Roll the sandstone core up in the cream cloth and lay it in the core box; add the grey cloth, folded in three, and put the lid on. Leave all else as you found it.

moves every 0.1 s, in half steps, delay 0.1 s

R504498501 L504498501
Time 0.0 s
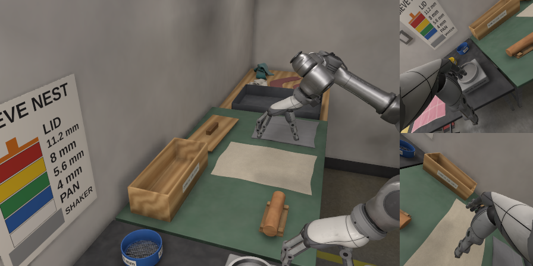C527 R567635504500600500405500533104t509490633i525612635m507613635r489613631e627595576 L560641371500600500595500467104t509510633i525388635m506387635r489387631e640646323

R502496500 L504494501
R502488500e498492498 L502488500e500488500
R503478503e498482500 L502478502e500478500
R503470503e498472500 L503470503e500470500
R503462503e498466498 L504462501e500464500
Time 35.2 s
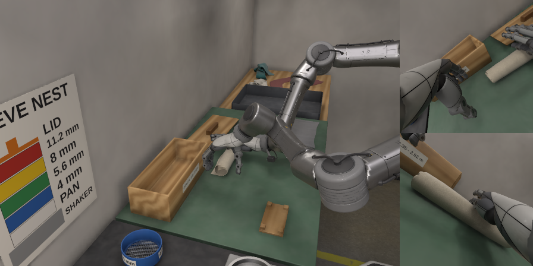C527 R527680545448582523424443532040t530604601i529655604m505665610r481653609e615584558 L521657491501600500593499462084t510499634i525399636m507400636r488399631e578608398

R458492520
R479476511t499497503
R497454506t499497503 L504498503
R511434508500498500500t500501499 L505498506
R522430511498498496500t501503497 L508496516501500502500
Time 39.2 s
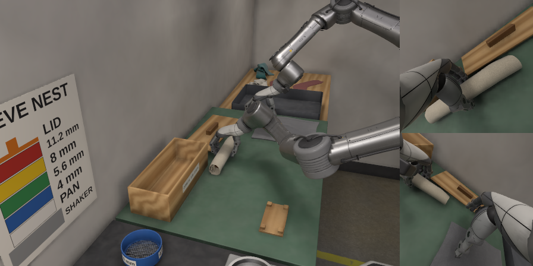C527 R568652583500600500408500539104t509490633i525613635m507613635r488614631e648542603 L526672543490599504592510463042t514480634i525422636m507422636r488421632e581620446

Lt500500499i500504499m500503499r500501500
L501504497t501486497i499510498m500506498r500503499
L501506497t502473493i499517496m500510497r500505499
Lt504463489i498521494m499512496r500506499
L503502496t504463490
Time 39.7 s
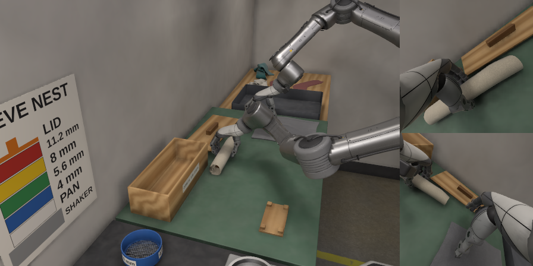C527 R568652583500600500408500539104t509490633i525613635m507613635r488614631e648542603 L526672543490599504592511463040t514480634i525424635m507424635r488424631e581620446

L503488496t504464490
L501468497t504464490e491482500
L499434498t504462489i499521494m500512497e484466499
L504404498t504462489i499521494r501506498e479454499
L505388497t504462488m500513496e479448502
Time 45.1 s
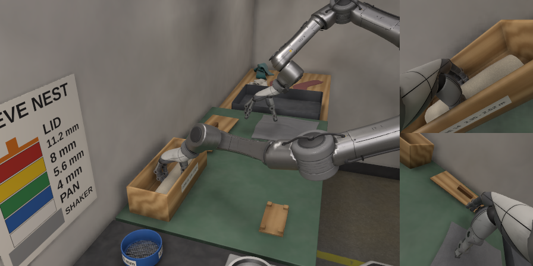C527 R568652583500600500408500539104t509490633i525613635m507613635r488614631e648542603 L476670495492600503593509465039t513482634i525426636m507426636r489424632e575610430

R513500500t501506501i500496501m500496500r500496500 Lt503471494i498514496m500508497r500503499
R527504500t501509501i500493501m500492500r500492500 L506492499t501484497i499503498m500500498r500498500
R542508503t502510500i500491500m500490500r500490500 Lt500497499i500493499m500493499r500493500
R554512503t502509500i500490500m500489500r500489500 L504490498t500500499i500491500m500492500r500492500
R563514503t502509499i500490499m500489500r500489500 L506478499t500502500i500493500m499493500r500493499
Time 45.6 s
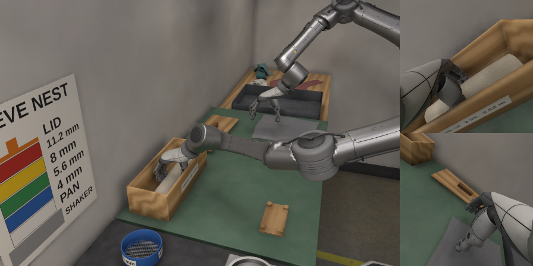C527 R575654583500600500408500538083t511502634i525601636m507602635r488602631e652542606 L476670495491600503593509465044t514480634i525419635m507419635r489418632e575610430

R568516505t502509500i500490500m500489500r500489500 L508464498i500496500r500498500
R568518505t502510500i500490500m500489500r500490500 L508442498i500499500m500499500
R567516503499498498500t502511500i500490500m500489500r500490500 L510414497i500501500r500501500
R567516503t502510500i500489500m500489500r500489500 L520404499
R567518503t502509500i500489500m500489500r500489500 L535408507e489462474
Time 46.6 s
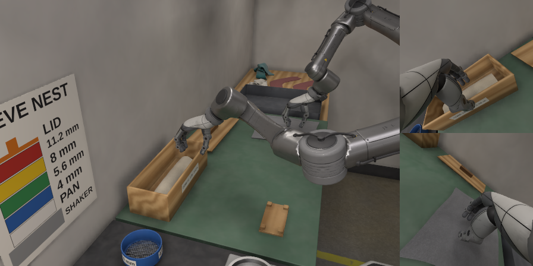C527 R607663586500600500407500538035t514524634i525576636m507575635r489576631e671548619 L498643502490599504593510465049t513482634i525417635m507416636r489416631e573602415

Rt500501500i500499500m500499500 L605506537
Rt500501500i500499500m500499500 L604512536498502496500e505520509
Rt500507499i500497499m500497500 L605518537497502495500e504518516
Rt500500501i500501500m500500501 L604522538
Rm500500501 L603524541497502495500
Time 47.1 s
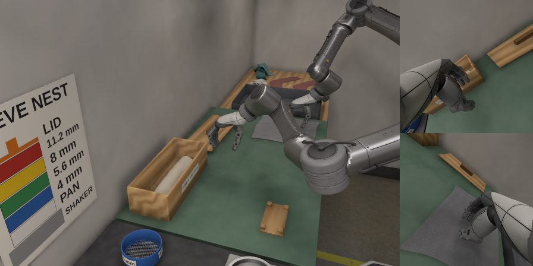C527 R609664586500600500407500538026t515530633i525572635m507574635r489575631e673549620 L529647513492600503593509465049t513482634i525417635m507416636r489416631e575610415

Rt499496501m500501500 L603528541499502494500
L604530538499502494500
L604530538497502495500
L602528539e513528550
L600528540498502496500
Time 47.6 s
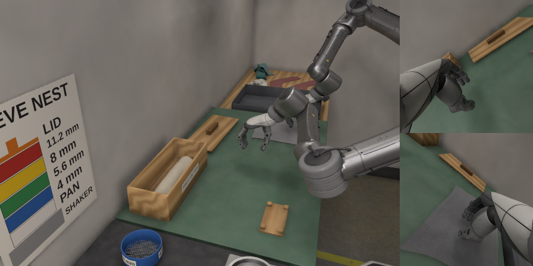C527 R609664586500600500407500538032t515527635i525574635m507575635r489575631e673549620 L556655524495600502593505464049t513482634i525417635m507416636r489416631e579620426

L599526538497502495500
L601526538
L598526537500502496500
L587522533500502496500e522524551
Re491496496 L573518527498500496500
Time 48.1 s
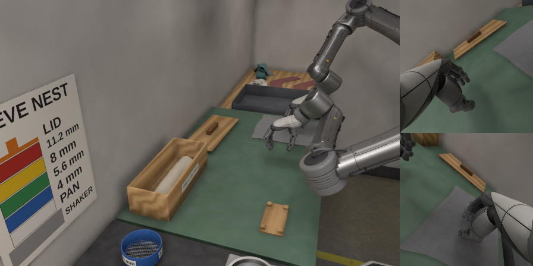C527 R609664586500600500407500538032t515526635i525574635m507575635r489575631e673549620 L581662534499600501593502462049t513482634i525417635m507416636r489416631e584628438

L547512516
L518504504
hold
L501498497
hold
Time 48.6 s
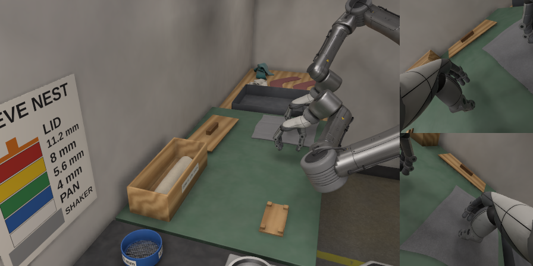C527 R609664586500600500407500538032t515526635i525574635m507575635r489575631e672548620 L589664538500600500593500462049t513482634i525417635m507416636r489416631e587630444

hold
B500498500
B500489500
B500476500
B500463500
B501453499
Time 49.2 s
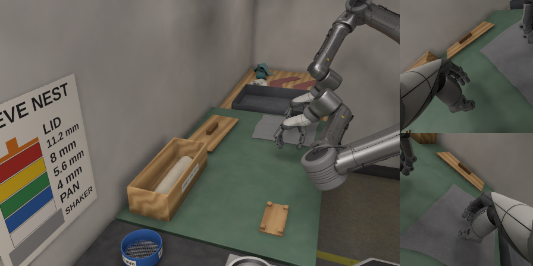C527 R612663594500600500407500538032t515526635i525574635m507575635r489575631e676548629 L592664546500600501593500462049t513482634i525417635m507416636r489416631e591630453

B501448499
B500449500
B500455500
B501464500
B501478500
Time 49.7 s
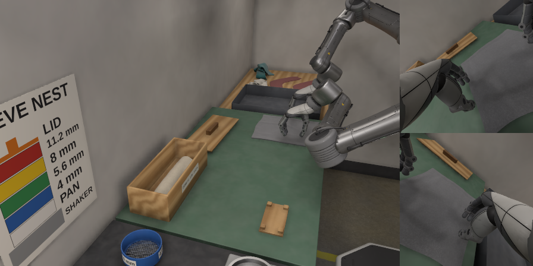C527 R622664620500600499407500538032t515526635i525574635m507575635r489575631e685548652 L602664571499600500593500462049t513482634i525417635m507416636r489416631e600630477

B500491500
hold
hold
hold
hold
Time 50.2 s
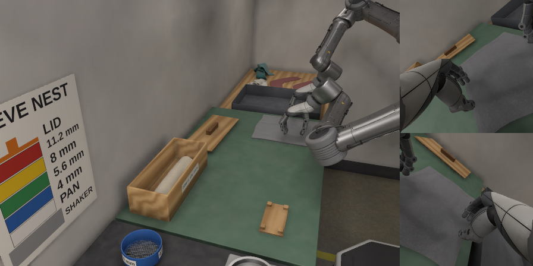C527 R622663621500600500407500538032t515526635i525574635m507575635r489575631e685548654 L602664572500600500593500462049t513482634i525417635m507416636r489416631e600630479

hold
hold
hold
hold
hold
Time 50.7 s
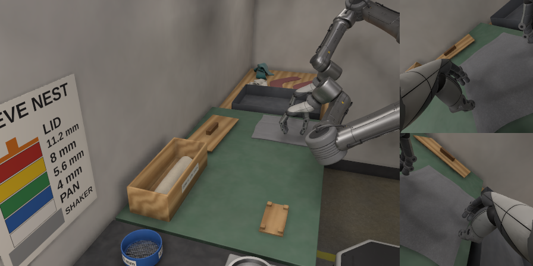C527 R622664621500600500407500538032t515526635i525574635m507575635r489575631e686548654 L602664573500600500593500462049t513482634i525417635m507416636r489416631e600630479

R501508497 L501506497t500497500i500503500m500503500r500502500
R500516496 L501516497t501495500i500505500m500505500r500505500
R498518496 L500520496t501495500i500505500m500506500
R498518496 L502518495t501495500i500505500m500506500r500505500
R500518496 L502518495t501496500i500504500r500504500
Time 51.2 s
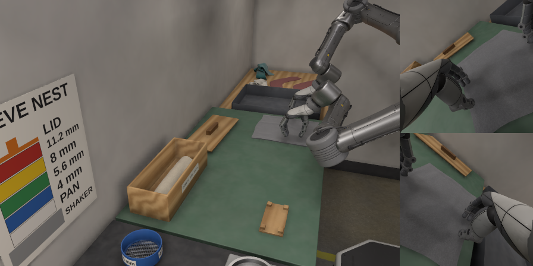C527 R622668621500600499407501538032t515526635i525574635m507575635r489575631e683551654 L602668572500600500593500462038t514477634i525423635m507423636r489421631e601632478

R500518496 L501518497t500498500i500502500m500501500
R501518497 L501518497t501490498i499506499m500503499r500502500
R501518497 L501518497t500499500i500501500m500501500
R503518496 L501518497t500495499i500503499m500502499
R501516497 L501518497t499503501i500498500m500499500
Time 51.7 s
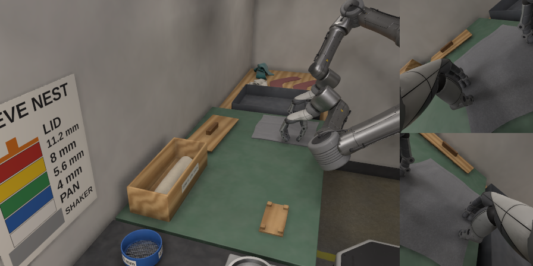C527 R622673621500600500407500538032t515527635i525574635m507575635r489575631e681556655 L602673572500600500593500462028t515471634i525427635m507426635r489425631e603635477

R502510499
L503508496t499503501i500497501m500499501
Lt499504501
L499508498499500498500t499505501
Rt500501500i500501501 Lt499506501i500497501
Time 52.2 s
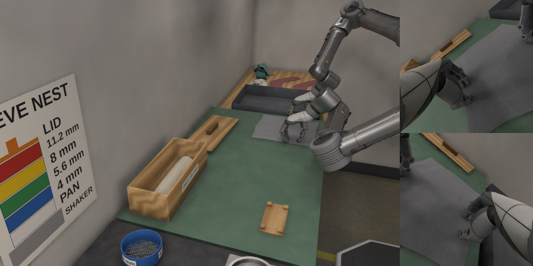C527 R622674621500600500407500538032t515526634i525574635m507574635r489575631e681557655 L602674572500600500593501462028t515470634i525427635m507426635r489425631e603635477

Rm500501501 Lt499506501m500499501
Rt501503500i500500501m500499501r500498500 Lt500502501i501499501m500500501r500501500
Rt501506500i500496500m500496501r500495500 Lt500497500i501503500m500504500r500505500
R500508500i500494500m500495500r500495500 L499508498i500504500
R498508501t501506500i500494500m500494500r500495500 L497508499t501496500i500505500m500505500r500505500
R497508499t501505500i500494500m500495500r500495500 L496508500t501496500i500504500m500504500r500505500
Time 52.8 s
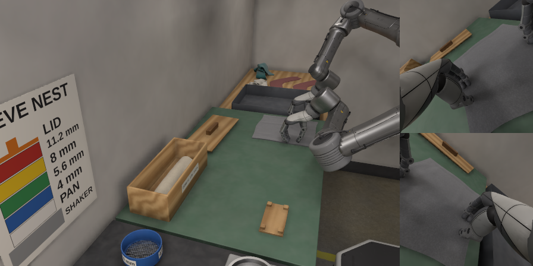C527 R621674621500600500407500538023t515531635i525569636m506569635r489570631e681557655 L602674572500600500593500462024t515470634i525431635m507430635r489430631e603635477

R497508499t501505500i500494500m500495500r500495500 L494508501t501496500i500504500m500504500r500505500
R496508502t501506500i500494500m500495500r500495500 L496508500t501495500i500504500m500504500r500505500
R496508502t501506500i500494500m500495500r500495500 L496508500i500504500m500504501r500505500e496494500
R496508502t501506500i500494500m500495500r500495500 L494508501t501495500i500504500m500504501r500505500
R496508502t501506500i500494500m500495500r500494500 L493508499t501495500i500504500m500504500r500505500
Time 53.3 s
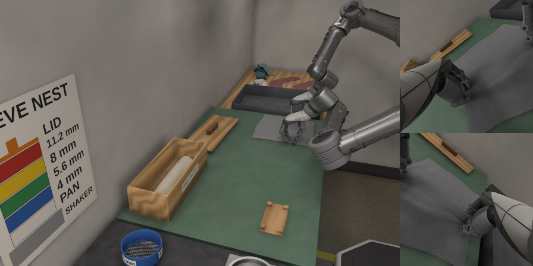C527 R619673621500600500407500538008t516537635i525560636m507562635r489562632e680557654 L600674573500600500593500462012t516466634i525438635m507437635r489438631e602633477

R496508502t501507500i500494500m500495500r500494500 L495508498t501495500i500504500m500504500r500505500
R498508501t500502499i500494499m500495500r500494500 L496508500t501494500i500504501m500504501r500505500
R498508501i500494499m500494500r500494500 L496508500t501494500i500504501m500504501r500505500
R498510501m500494499r500495500 L496508500t501494500i500505500m500505500r500505500
R498506501t501504499m500494499 L495508498t501497499i500506499m500505500r500505500
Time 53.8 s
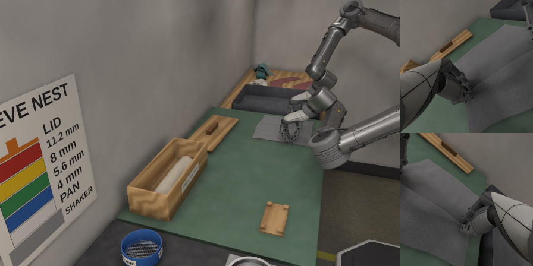C527 R618673622500600500407500538003t516536635i525554636m507556636r489554632e680556654 L599673574500600500593500462003t516462635i524444636m507442636r489445631e602633478

R498496501t502518495i498494498m499497498 L495498498m500506500
R495482503t504531489i496488495m499494496 L491482500t502489497m500502499
R485462506t505540482i495482491m499491494e497466490 L484462504t503475492i498509496m499504497
R477448508t505538483e498456488 L477448508t505463485i496516493m499507495
R461448512500500496500t505537482i497480490e496466488 L463450511500500496500t505461482i495519491m499510494
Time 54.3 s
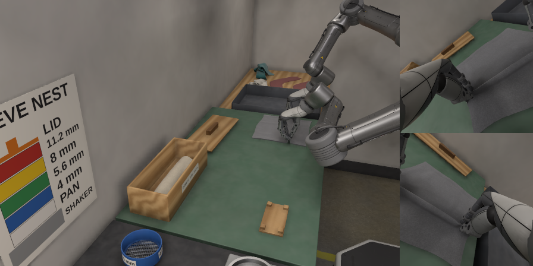C527 R615667624500600499407500538000t517539635i524554636m507554635r489551632e680550653 L595667575500600500593500462000t517460635i525445636m506445636r489449631e600629479

R448460518496500488500t505536483e482474482 L448460518496500488500t505462482i495520490
R436474525494500485500t505536483e473488483 L434472525494500485500t505462482i496521490
R429484528493498483500t505536483e471510488 L429484528493500483500t505463482
R429494528492500484500t505536483e469532493 L433496526494500485500t505463482
R432502525493500486500t504536483 L436502525495500487500t505463482
